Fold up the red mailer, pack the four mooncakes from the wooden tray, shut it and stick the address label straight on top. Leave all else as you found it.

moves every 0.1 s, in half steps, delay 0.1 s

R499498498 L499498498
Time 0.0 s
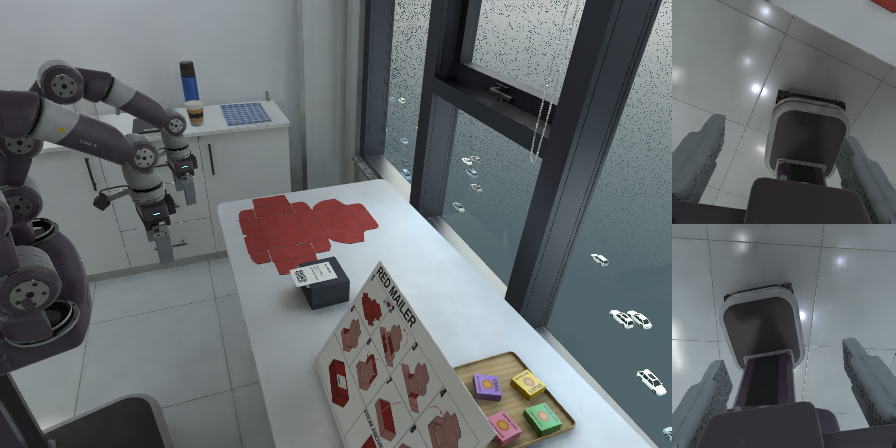C532 R405644453500600499555499416094e359552414 L389661549500600500554500416094e340567516

R497496499 L499496498
R497486499e500488500 L497486499e500488500
R497474499e500474500 L497472499e500474500
R499460498e500462500 L497460499e500462500
R499452498e499458498 L499452498e499458498
R499444498e496452498 L499444498e496454498
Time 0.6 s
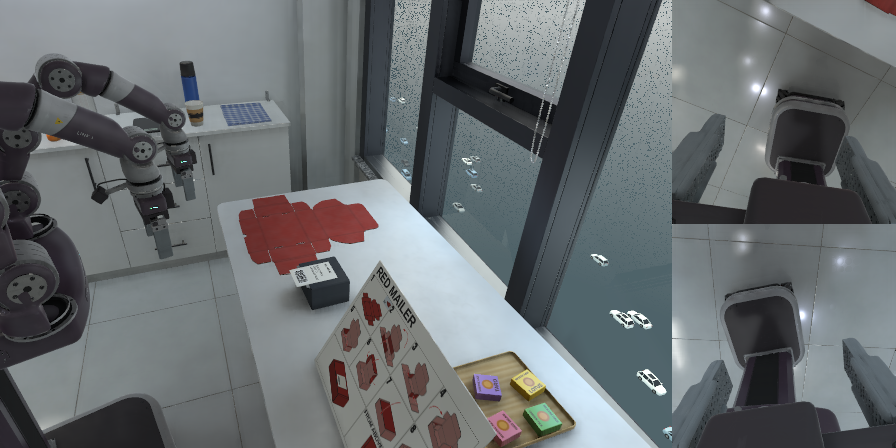C532 R405639453500600499555499416094e359548414 L389656549500600500554500416094e340562516

R497448499e499450498 L499446498e497452499
R497454499e500454500 L497452499e500452500
R499456498e500456500 L497456499e500454500
R499456498e500456500 L499456498e500456500
R499454498e500456500 L499454498e500456500
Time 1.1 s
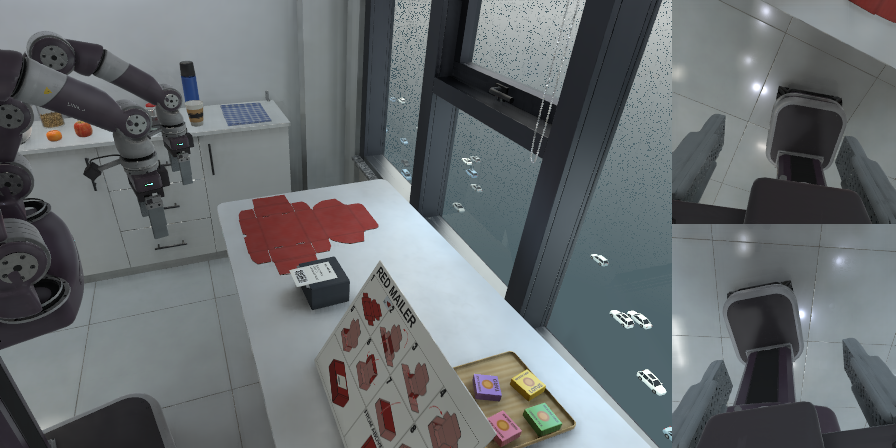C532 R405626453500600499555499416094e358536414 L389643549500600500554500416094e340550516

R497452499e500454500 L499452498e500454500
R497454499e500454500 L497454499e500454500
R497454499e500454500 L497454499e500454500
R499454498e500456500 L497454499e500456500
R499454498e500454500 L499452498e500456500
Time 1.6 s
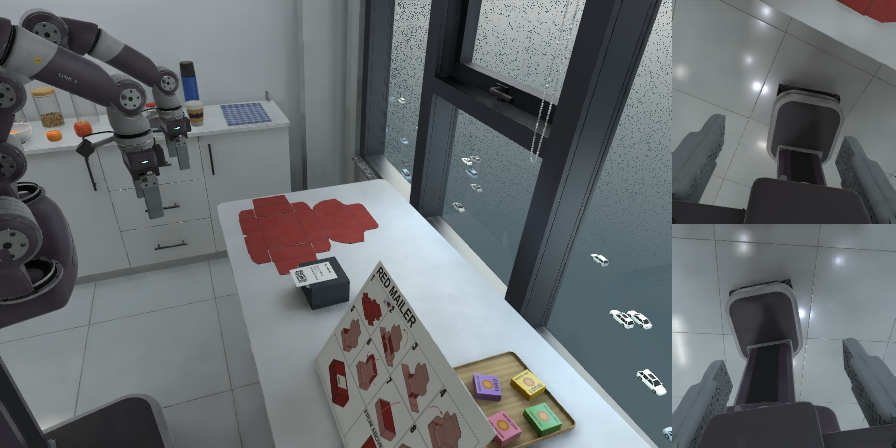C532 R405614453500600499555499416094e358524414 L389631549500600500554500416094e340538516

R499454498e500456500 L499454498e500456500
R497456499e500458500 L499458498e501456502
R497464499e501460502 L499466498e504460502
R499478498e504470502 L497476499e504470502
Re504484502
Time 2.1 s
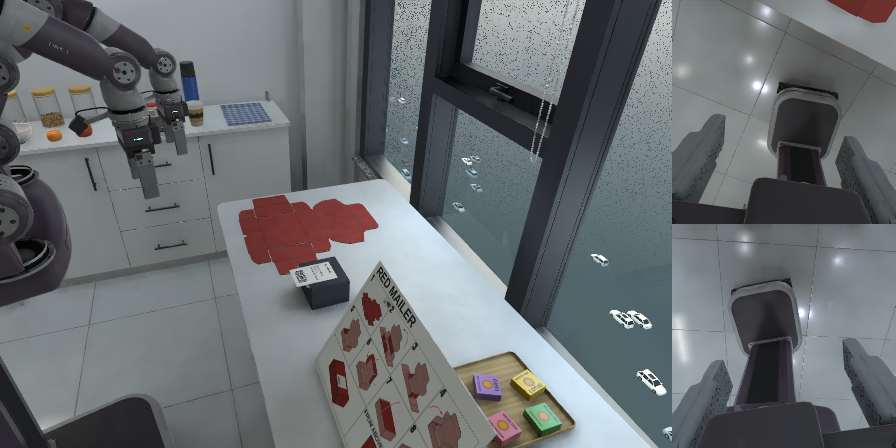C532 R405603453500600499555499416094e359511414 L389620548500600500554500416094e340525516

hold
R497496499
hold
hold
hold
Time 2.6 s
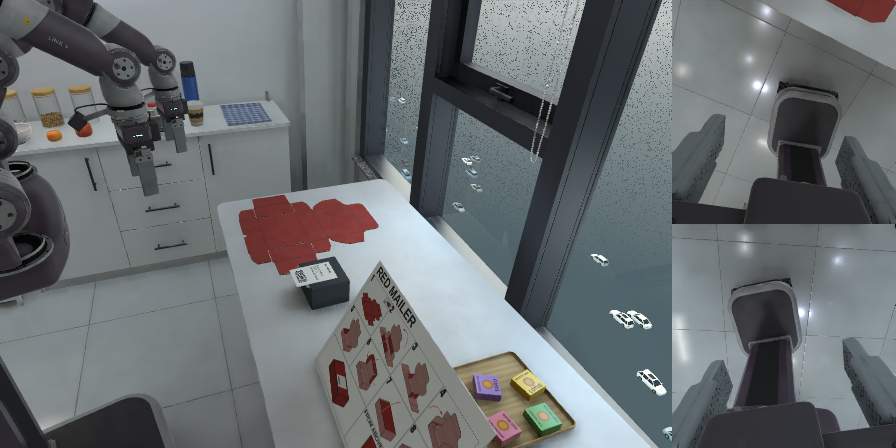C532 R405603453500600499555499416094e359511414 L389620549500600500554500416094e340525516

B503504498
B508511496
B513520493
B518527491
B523534488
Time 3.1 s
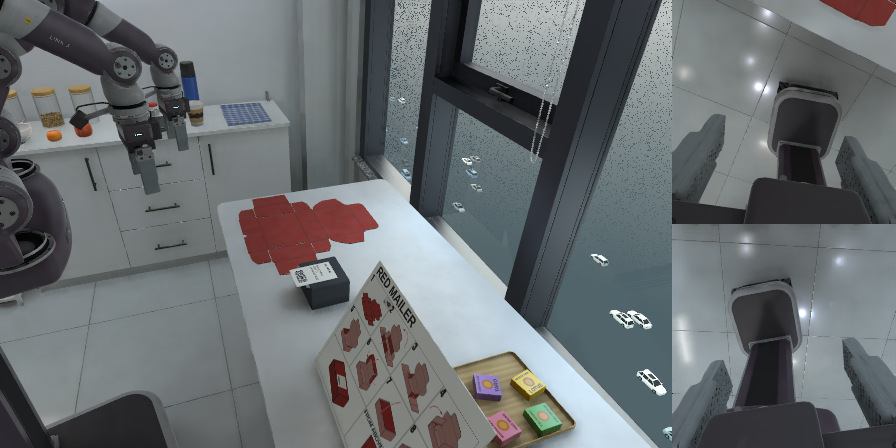C532 R405602456500600499554500416094e358511419 L390619552500600500553500415094e341525521

B527540486
B531546483
B535550482
B537554480
B540557479
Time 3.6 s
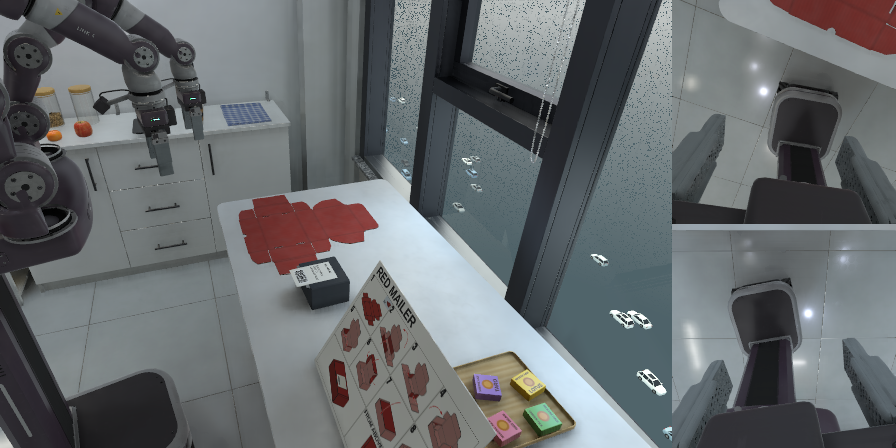C532 R407602481500600499549499413094e358511449 L398619577500600500548500412094e348525552

B541559478
B542560479
B541560478
B540558479
B539556479
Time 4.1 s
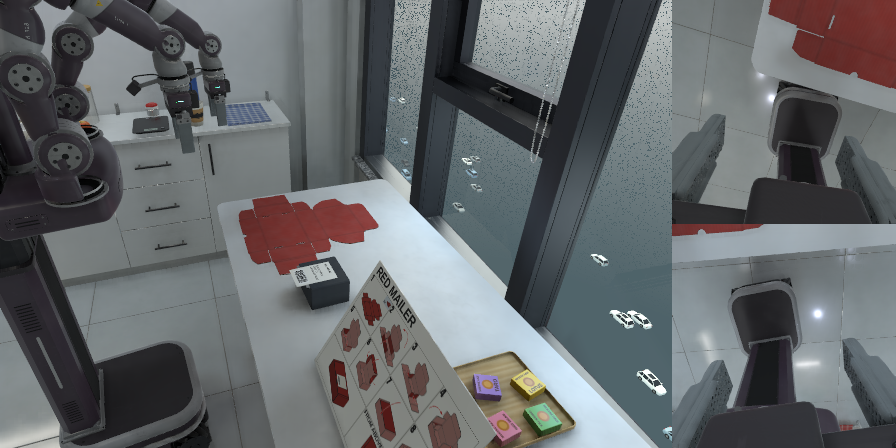C532 R411602509499600499543499410094e359511477 L408619606500600500542500409094e356525580

B537553481
B533549483
B530544484
B526537486
B521531489
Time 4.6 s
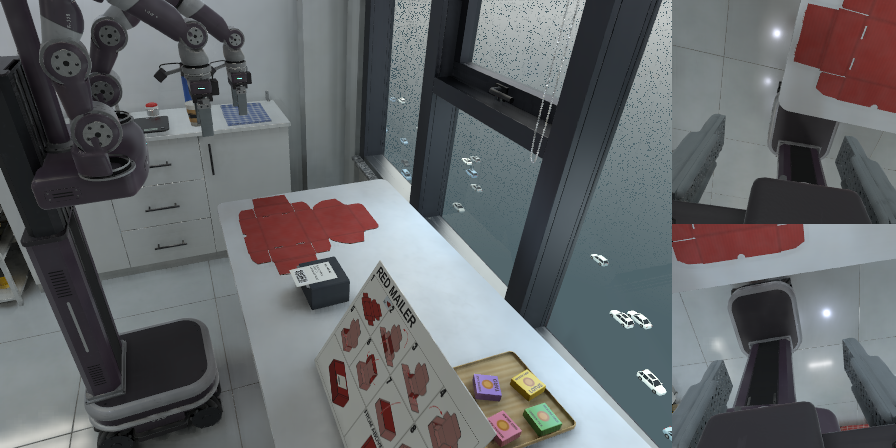C532 R416602537499600499536499407094e363511510 L421620634500600500535500406094e368525613

B516524491
B511517494
B506509497
hold
hold
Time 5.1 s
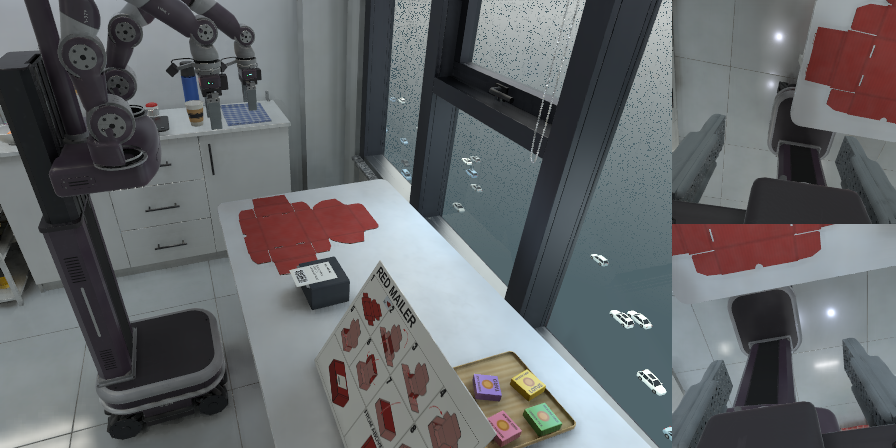C532 R419602546499600499534499406094e364511519 L426620643500600500533500405094e371525622

hold
hold
hold
hold
hold
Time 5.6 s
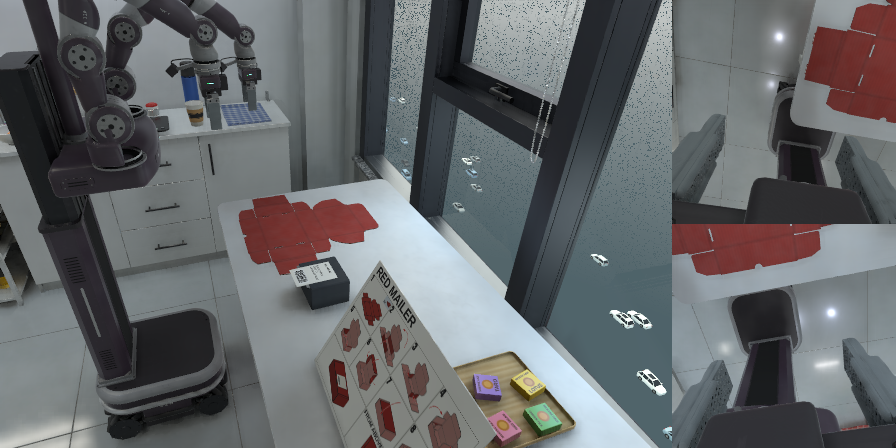C532 R419602546499600499534499406094e365511519 L426619642500600500533500405094e371525622

hold
R509544488502500492500 L506532466502500492500
R522588478505500485500 L514566436503500485500
R525610471508500482500 L518584420502500480500
R526610469508500479500 L520582419503500477500
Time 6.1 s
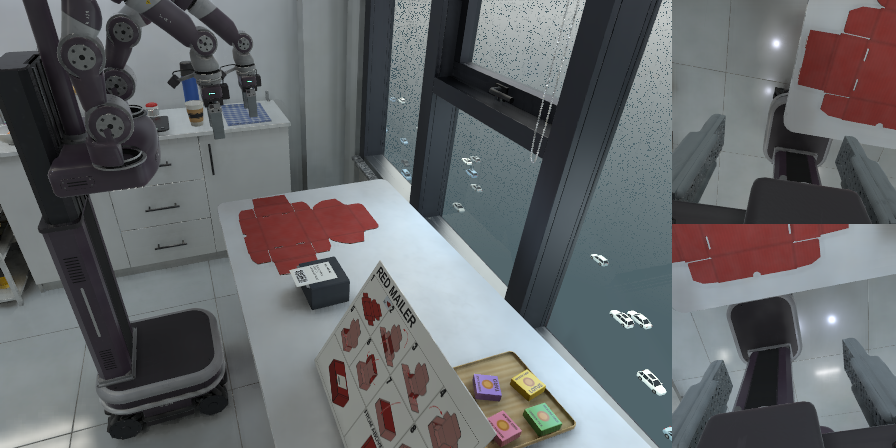C532 R421611544504600501534499406094e368511520 L427626636505600501533499405094e372526619

R524608470506500478500 L518582420501500478500
R524604470503500477500e588530520 L515580424500498479500
R520588474501500481500e582538517 L513570435496498481500
R517572481500500484500 L511556445495500484500
R513562483501500486500 L508548451496500486500
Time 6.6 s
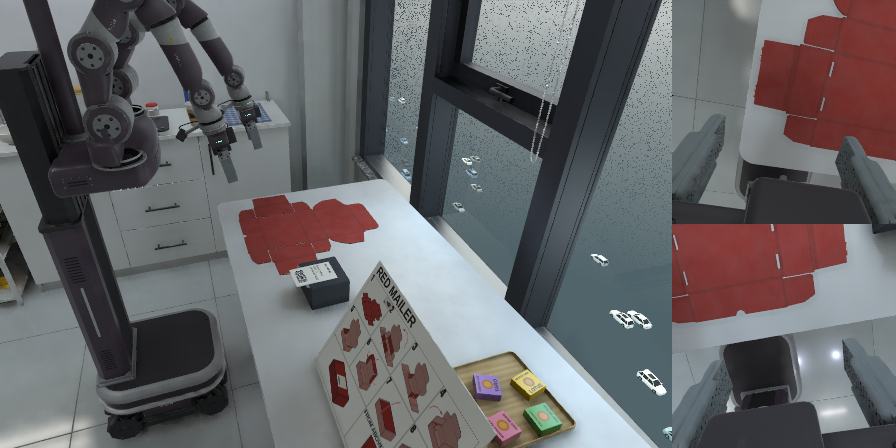C532 R428639537520598506534499406094e388518525 L433647617522598502533495406094e380534612

R510552482499500487500 L505540458497500488500
R508542486499500491500 L503532466497500490500
R506536494503500494500 L506526471498500492500
R505532492500500493500 L505524474496500493500
R506532490498500492500 L505524474497500495500
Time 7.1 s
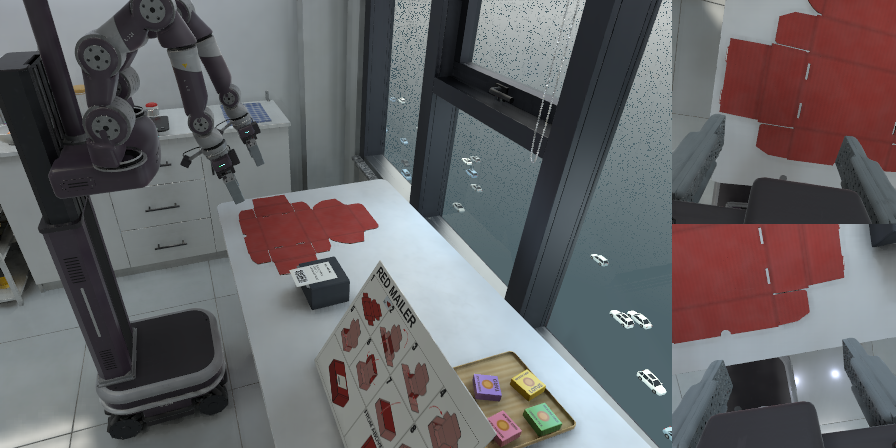C532 R431652534528596507534497406094e400528526 L435658607531595500533490406094e386541607

R506532490499500494500 L505522474498500492500
R506536490500500493500 L506528471498500492500
R512552486500500488500 L510540457494498490500
R517572481498500485500 L511556445490498487500
R515570482496500486500 L511554447490498487500
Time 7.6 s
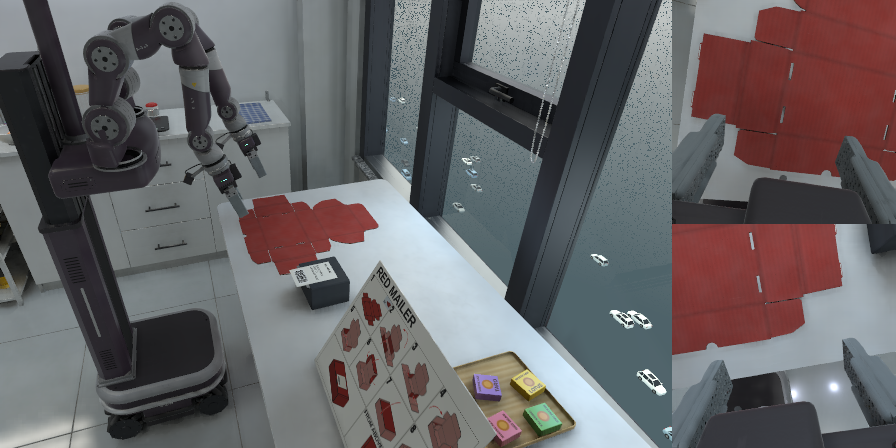C532 R434665531536593507534494406094e413544526 L438667598538593497533484407094e389552601

R505552485498500489500 L507540461492500491500
R497536490499500491500 L504528472495500491500
R494530494498498492500 L505524476495500491500
R497530495498498492500 L504524479496500493500
R499532494499500494500 L505524481496498493500
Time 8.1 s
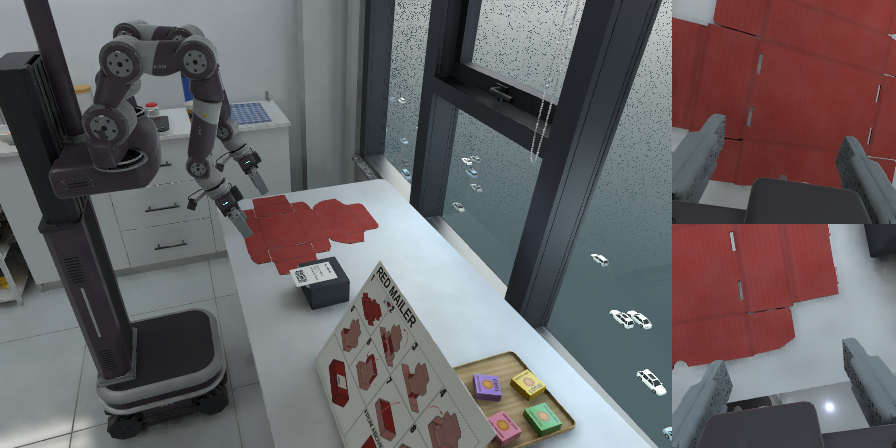C532 R435677528543590506534490406094e419555526 L440677590544589493532477408094e392559597

R499530494499498494500 L506526475496500493500
R496520493498490492500 L512526477501500495500
R495508496498482489500 L517526485510500497500
R494504497498478489500 L517528490514500496500
R495504499499478491500 L516530491515500498500
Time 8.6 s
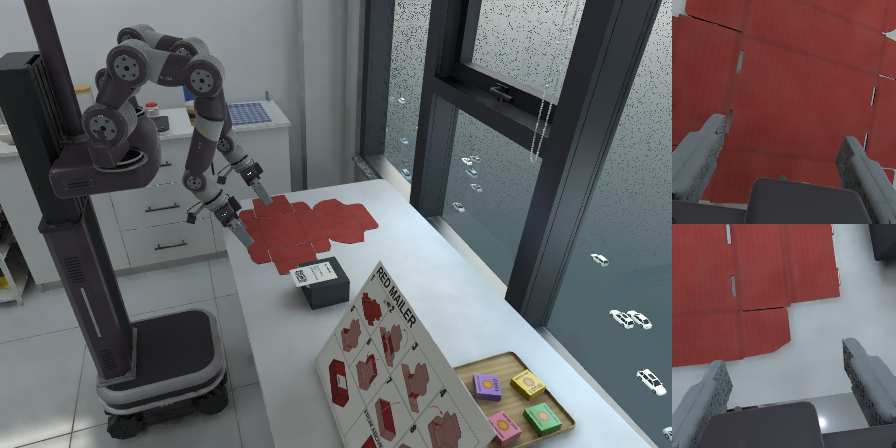C532 R435683527548587509540487409094e422565523 L443684584548587494532477408094e395567592

R493506500498478492500 L518530492515500498500
R493508500497472488460 L524536490519500496500
R486512496496456481460 L535552493529498494500
R483514494496442477460 L532558495531498498496
R478516494496438477490 L515550498
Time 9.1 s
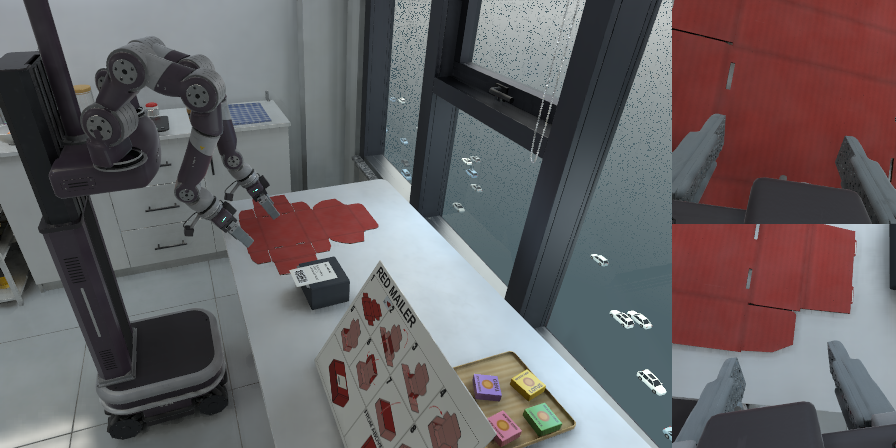C532 R433685526554582521560480423056e423572512 L450694582550586510532492405094e400579584

R476514495496438477500 L503532498
R474512499496436474500 L498520501
R471512498496436474500 L497510502
R473514497495436475500
R475514496495436475500 L498500501
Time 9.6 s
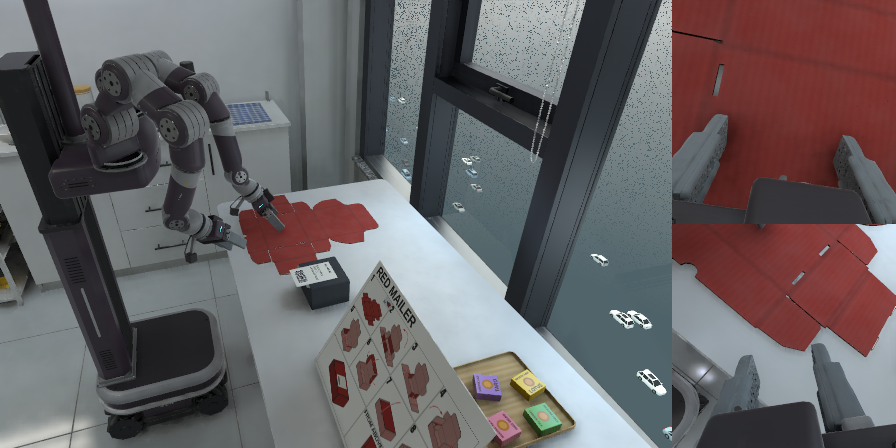C532 R428689526551570549586461466046e416582486 L453703582550585517532500405090e402589580

R473514497496436477500
R473512497496438477500
R474512499494438478500
R478510499496448481500
R488506500497472490500
